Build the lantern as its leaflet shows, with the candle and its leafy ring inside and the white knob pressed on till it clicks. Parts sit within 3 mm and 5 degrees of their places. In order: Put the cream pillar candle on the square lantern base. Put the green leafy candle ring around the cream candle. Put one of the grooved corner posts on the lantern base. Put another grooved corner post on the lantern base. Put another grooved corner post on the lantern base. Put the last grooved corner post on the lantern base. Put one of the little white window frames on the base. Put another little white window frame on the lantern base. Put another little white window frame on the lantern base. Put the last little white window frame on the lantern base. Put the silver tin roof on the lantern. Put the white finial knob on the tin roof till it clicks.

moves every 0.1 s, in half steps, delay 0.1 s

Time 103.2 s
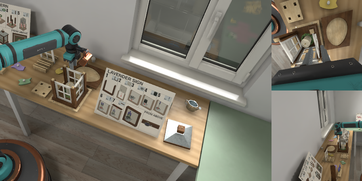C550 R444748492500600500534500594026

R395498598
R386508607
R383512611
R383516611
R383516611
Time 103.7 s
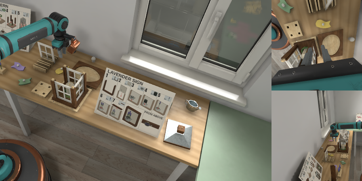C550 R421746515500600499534501594030

R383516611
R385516610
R391514604
R404512592
R425508570
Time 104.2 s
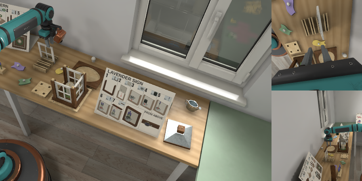C550 R399750536501600499534500594030

R449506548
R473502525
hold
hold
hold
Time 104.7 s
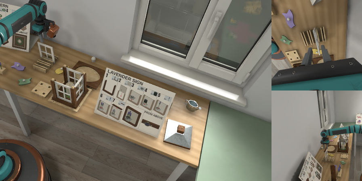C550 R388751547500600500534500594030

hold
hold
R501498497
R504498499
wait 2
R499498498
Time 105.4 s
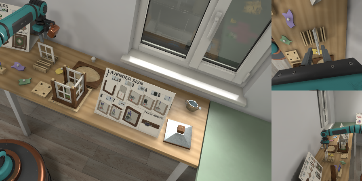C550 R389751547500600500534500594030

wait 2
R499512498
R499530498
R499552498
R499564498
R499562498
